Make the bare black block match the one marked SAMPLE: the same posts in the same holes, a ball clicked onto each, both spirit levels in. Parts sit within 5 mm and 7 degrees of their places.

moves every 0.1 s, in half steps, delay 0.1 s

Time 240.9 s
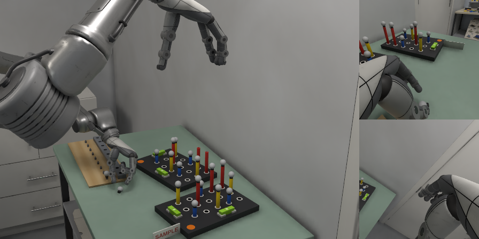C521 R504558484500600500592500539104t509490633i525612635m507613635r489613631e445557414 L450689601488585448403500523016t515472634i516426635m507453580r489457571e363614677

L497524501
L497522501
L497518501
hold
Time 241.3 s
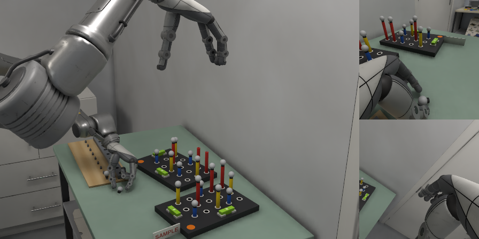C521 R504558484500600500592500539104t509490633i525612635m507613635r489613631e445557414 L450694601487585448403500523016t515472634i516426635m507453580r489457571e363616676

hold
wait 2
Lt500498500i500503500
Lt501497500i500505500
hold
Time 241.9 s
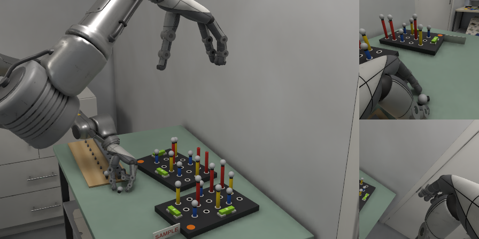C521 R504558483500600500592500539104t509490633i525612635m507613635r489613631e445557414 L450695601487585448403499523016t515472634i516427635m507453580r489457571e363617675

Lt500497500i500505500
L498500499t500497501i500505500
Li500505500
Lt501496500i501505500
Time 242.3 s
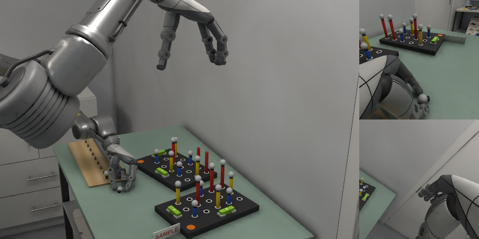C521 R504558484500600500592500539104t509490633i525612635m507613635r489613631e445557414 L450695601488585448403500523010t515469634i517433636m507453580r489457571e363617675

Lt501494500i501506500
Lt500496499i500503499
Lt501491497i501508497m500500499r500500499
Lt501486495i502512495m500500496r500500497
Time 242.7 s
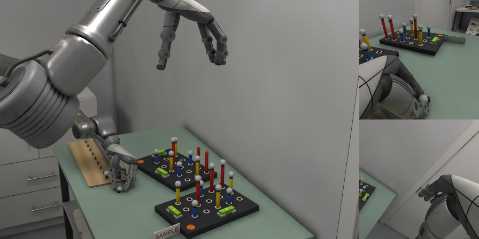C521 R504558484500600500592500539104t509490633i525612635m507613635r489613631e445557414 L450695601488585448403500523007t516467635i517436636m507453580r489457571e363617675

Lt501484495i502514495
L496496500t501485496m500500497r500500497e504494500
L496486500t501485496m500500497r500500497e505488503
L497482498508500498500t501487497i502511496m500500497r500500497
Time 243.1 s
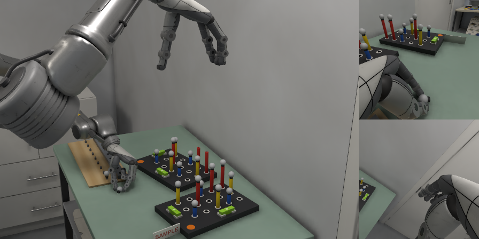C521 R504558484500600500592500539104t509490633i525612635m507613635r489613631e445557414 L450695601487585448403499523005t516466634i517437635m507453576r489457568e363617675

L498486496522500495500t500492498i501507498m500500497r500500497
L497490493533500492500t500493498m500500497r500499497
L497492493536500491500t500491497i501508497m500500497r500499497
L499492495537500490500t501489497i502510496m500500497
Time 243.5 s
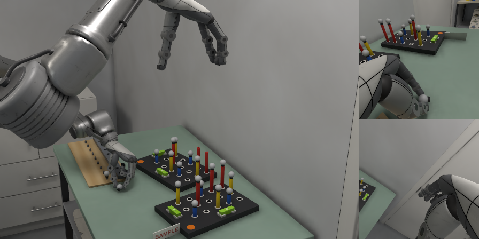C521 R504558484500600500592500539104t509490633i525612635m507613635r489613631e445557414 L450693600490591461403499523006t516466634i517437636m507453573r489456564e361620675

L499494495537500490500t501488497i502511496m500500497r500499498
L500496493536500491500t501487496i502512496m500499497
L499496495536500491500t501485496i502514496r500499498
L498496492536500491500t501485496i502514495r500499499
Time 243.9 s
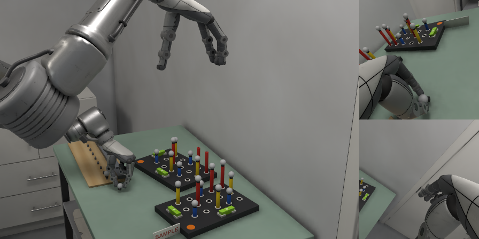C521 R504558483500600500592500539104t509490633i525612635m507613635r489613631e445557414 L451692600496598483403500522005t516466634i517437635m507452570r489455562e362626671

L497496493538500491500t501486496
L498498492537500492500t501486496
L500498493537500492500t501486496e539512475
L499500495537502492500t501485496
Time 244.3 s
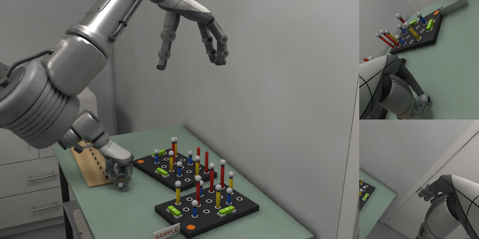C521 R504558483500600500592500539104t509490633i525612635m507613635r489613631e445557414 L451691600503599513402500522006t516466634i517437635m507452568r489454561e367630666

L499498495537502492500t501485496
L499500495537500492500t501485495
L499500495537500492500t501485495
L499502495536500491500t501485495
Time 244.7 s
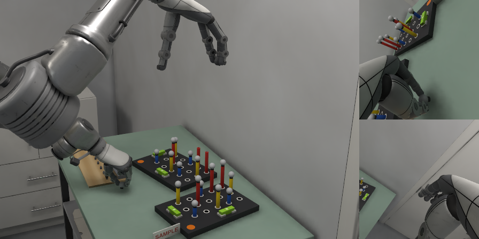C521 R504558483500600500592500539104t509490633i525612635m507613635r489613631e445557414 L452691600509592539403500522006t516466634i517437635m507451568r489454561e375633660

L499504495536500491500t501486496
L498508496529500494500t501486496e530510469
L498514499515500498500t501486496
L497514501t501487497i502512496r499499500
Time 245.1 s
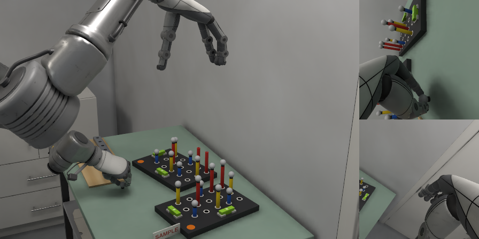C521 R504558483500600500592500539104t509490633i525612635m507613635r489613631e445557414 L452691600513580558403500523005t516466634i517437635m507451568r489454561e381637653

L497512501t500492498i501508498
L497506501t500494498i501506498
L497502501t500494498m500500501r500501501
Lt500493498m500500502
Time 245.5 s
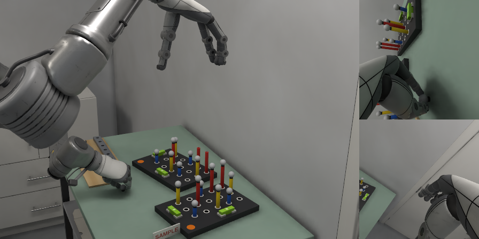C521 R504558484500600500592500539104t509490633i525612635m507613635r489613631e445557414 L452694600514578562403500522006t516466634i517437636m507451568r488453560e381638652

Lt500493498r501501501
L497500501
Lt500496499i500503499
Lt500500501i500501500m500500499r499500500
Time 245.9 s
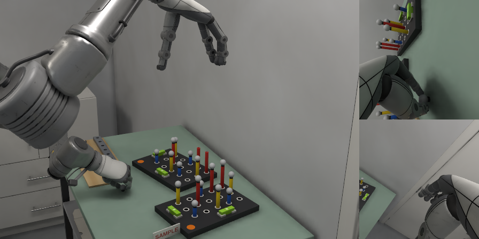C521 R504558483500600500592500539104t509490633i525612635m507613635r489613631e445557414 L452694600514578561403500523007t516467634i517437635m507452570r489454562e381638652

Lt500501500i500499500
hold
Lt500501500i500499500
Lt500501500i500499500
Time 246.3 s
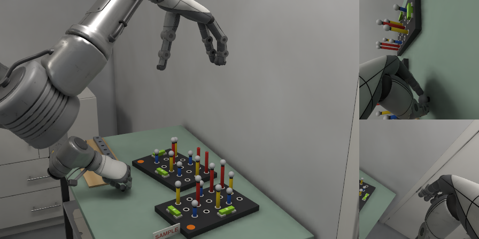C521 R504558483500600500592500539104t509490633i525612635m507613635r489613631e445557414 L452694600514578561403499523009t515468634i517435635m507452569r488454562e381638652

Lt499505500i499494500m500500501
Lt499506500i499491500m500502504r501501504
Lt499504500i499493500m500501504r501502507
Lt500501500m500503505r501502507
Lt500499500i500499500m500500507r500501505
